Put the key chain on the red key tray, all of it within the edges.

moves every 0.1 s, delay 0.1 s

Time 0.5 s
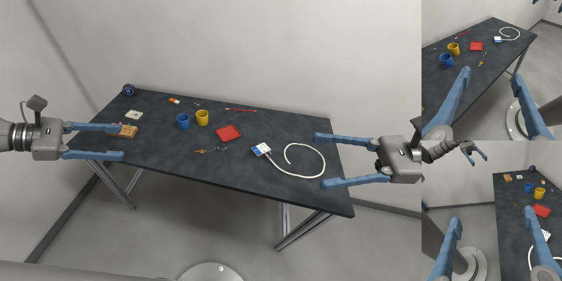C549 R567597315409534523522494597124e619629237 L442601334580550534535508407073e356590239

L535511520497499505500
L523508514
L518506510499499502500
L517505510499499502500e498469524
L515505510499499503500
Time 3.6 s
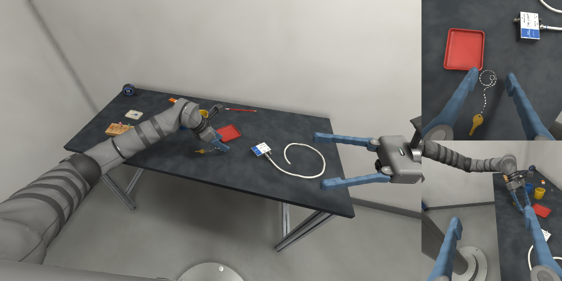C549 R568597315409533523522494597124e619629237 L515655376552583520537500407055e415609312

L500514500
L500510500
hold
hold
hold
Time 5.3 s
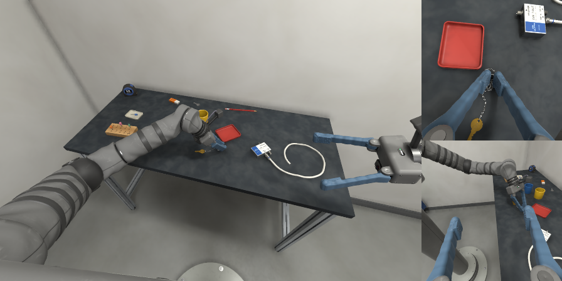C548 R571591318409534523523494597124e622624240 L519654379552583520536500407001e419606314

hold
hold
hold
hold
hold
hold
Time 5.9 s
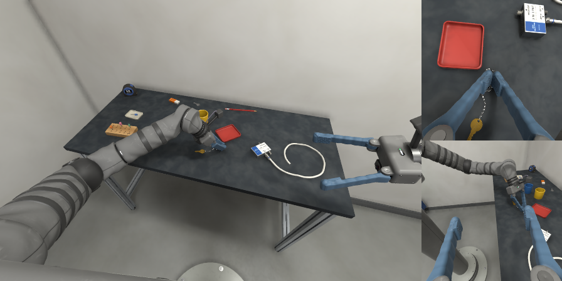C548 R571591318409534523523494597124e622624240 L519655379552583520536500407000e419606314

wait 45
L500497500
L500490500
L500475501
L500461500
L500451501
L500447500
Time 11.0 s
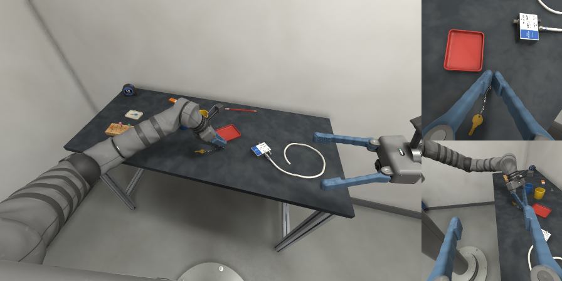C549 R568597315409533523522494597124e619629237 L515646376552583521537500407000e414606313

L500446500
L500446500e499475514
L500446500e501475514
L500445500
L501445500
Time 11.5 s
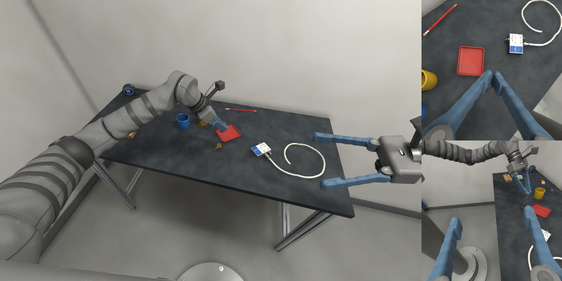C549 R568597315409533523522494597124e619629237 L515626376552583521537500407000e413595319

L500446500
L500448500
L500450499
L500460500
L500471500
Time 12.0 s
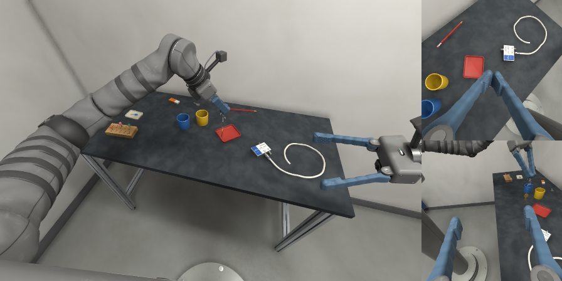C549 R568597315409534523522494597124e619629237 L515604376552583521537500407000e414582324

L500485500
L500493500
hold
hold
hold
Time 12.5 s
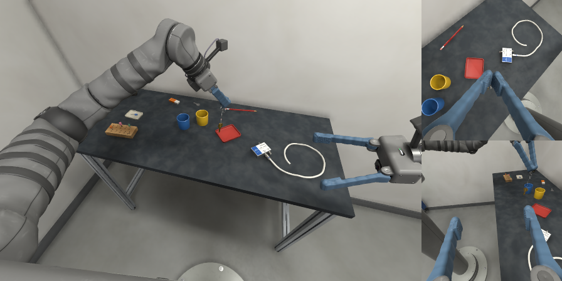C549 R568597315409534523522494597124e619629237 L515600376552583521537500407000e414579325

hold
hold
hold
hold
hold
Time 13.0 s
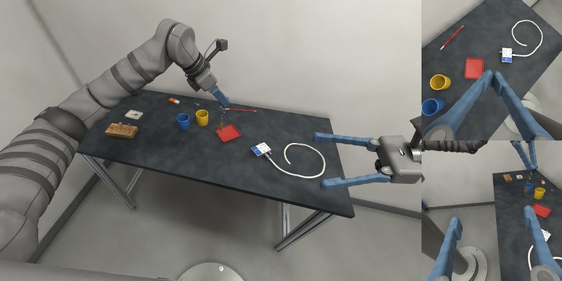C549 R568597315409534523522494597124e619629237 L515600376552583521537500407000e414580325

hold
hold
hold
hold
hold
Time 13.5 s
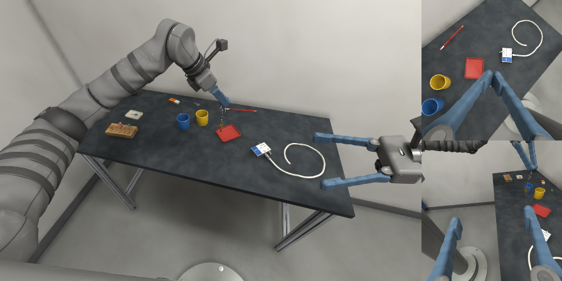C549 R568597315409533523522494597124e619629237 L515600376552583521537500407000e414580325

hold
hold
hold
hold
hold
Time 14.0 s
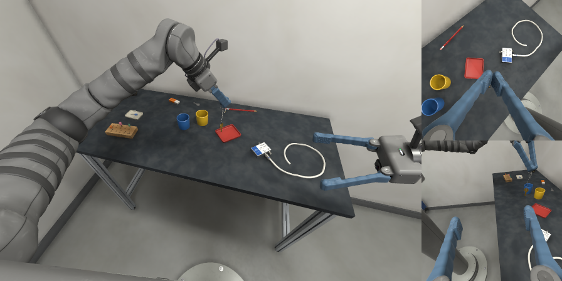C549 R568597315409533523522494597124e619629237 L515600376552583521537500407000e414580325

hold
hold
hold
hold
hold
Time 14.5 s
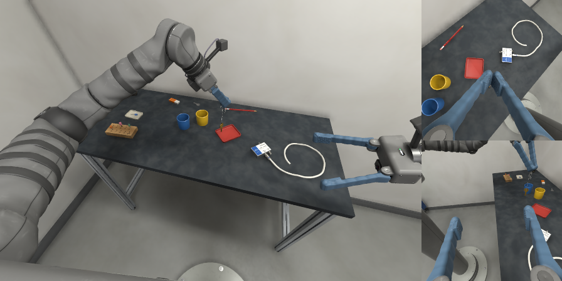C549 R568597315409534523522494597124e619629237 L515600376552583521537500407000e414580325

hold
hold
hold
hold
hold
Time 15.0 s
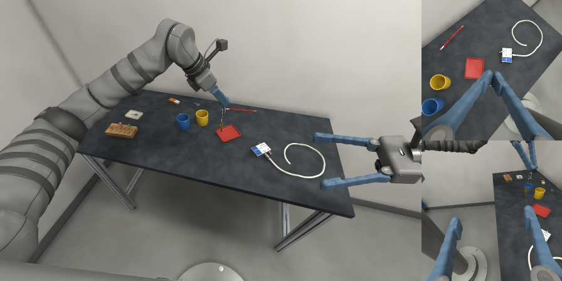C549 R568597315409534523522494597124e619629237 L515600376552583521537500407000e414580325

hold
hold
hold
hold
hold
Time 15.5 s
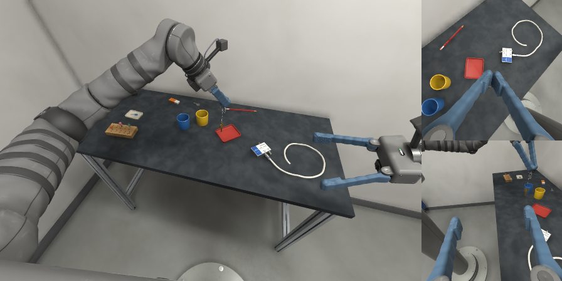C549 R568597315409534523522494597124e619629237 L515600376552583521537500407000e414580325

hold
hold
hold
hold
hold
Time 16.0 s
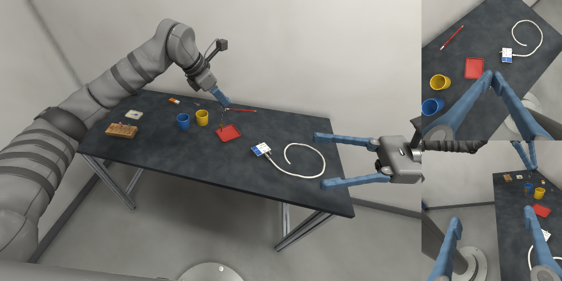C549 R568597315409534523522494597124e619629237 L515600376552583521537500407000e414580325

hold
hold
hold
hold
hold
hold
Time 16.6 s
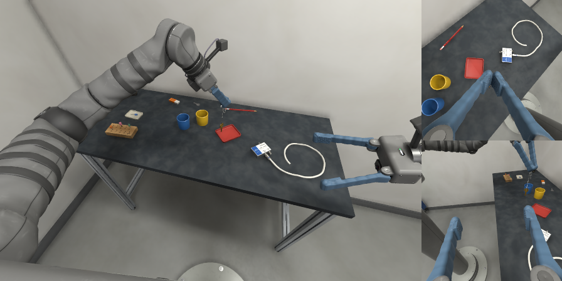C549 R568597315409534523522494597124e619629237 L515600376552583521537500407000e414580325

hold
hold
hold
hold
hold
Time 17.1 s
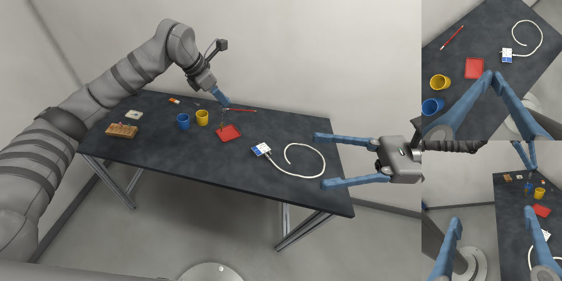C549 R568597315409534523522494597124e619629237 L515600376552583521537500407000e414580325

hold
hold
hold
L501502502500499500500
L502505505500498500500
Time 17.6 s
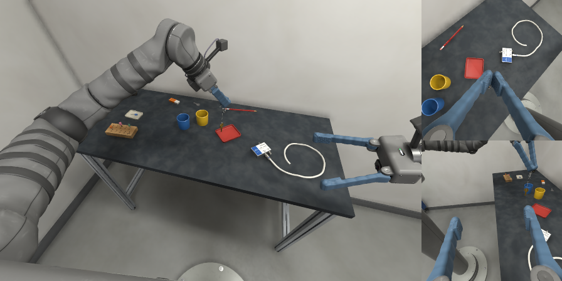C549 R568597315409534523522494597124e619629237 L515600376552583521537500407000e414580325

L504511509500496500500
L505516514500494500500
L507522520500491501500e514512501
L509527525500489501500
L510531527500488501500
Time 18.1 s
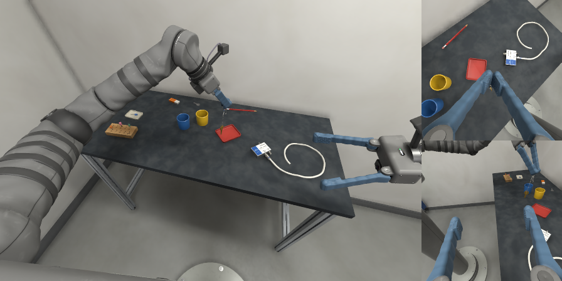C549 R567597315409534523522494597124e619629237 L517606381550583525544500410000e419583326

L510531528500488500500
L509527525500489500500
L507523520500491500500
L505516514501494501500
L503511510501496500500
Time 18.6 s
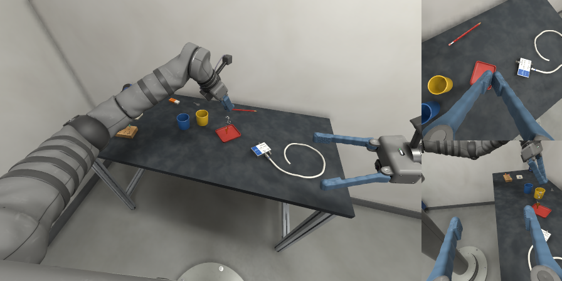C549 R568597315409534523522494597124e619629237 L521618392545584531558499418000e426587326

hold
L500503503500498500500
hold
L501500500
hold
